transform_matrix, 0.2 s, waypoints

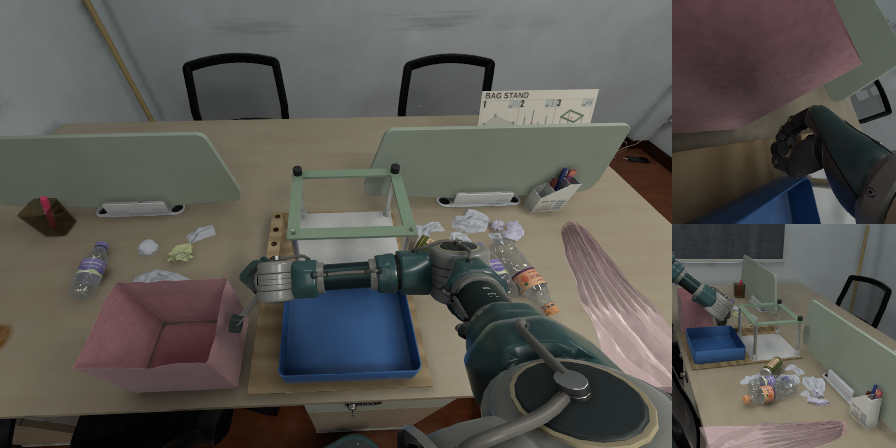R 512 -10 812, 9 -15 -98, 88 48 1, 20, tips 15 28 124, 24 63 125, 7 63 126, -10 41 60, -21 40 54. Base. Head -24 49. Camera 125 -35 1470, 60 -27 -76, -41 -91 0
matrix: -0.468 0.879 0.090 0.512 0.866 0.477 -0.150 -0.010 -0.175 0.008 -0.985 0.812; gripper: 0.020; thumb: 0.015 0.028 0.124; index: 0.024 0.063 0.125; middle: 0.007 0.063 0.126; ring: -0.010 0.041 0.060; little: -0.021 0.040 0.054
base: 0.000 0.000 0.000
head: -0.419 0.854

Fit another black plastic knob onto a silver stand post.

matrix: -0.468 0.879 0.090 0.511 0.866 0.477 -0.150 -0.011 -0.175 0.008 -0.985 0.821; gripper: 0.005; thumb: 0.015 0.034 0.123; index: 0.023 0.061 0.125; middle: 0.006 0.060 0.124; ring: -0.010 0.042 0.059
